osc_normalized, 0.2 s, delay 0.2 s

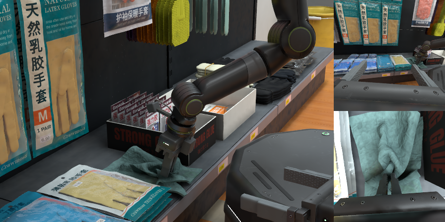R 357 -210 28, 21 -20 -96, -71 -71 0, 7. L 355 337 263, 55 -83 -7, -84 -55 -4, 110. Camera 682 940 632, -26 -90 -35, -96 28 -1

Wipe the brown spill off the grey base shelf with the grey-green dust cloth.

[0.000, 0.000, 0.000, 0.000, 0.000, 0.000, 0.90, 0.000, 0.000, 0.000, 0.000, 0.000, 0.000, -1.00]
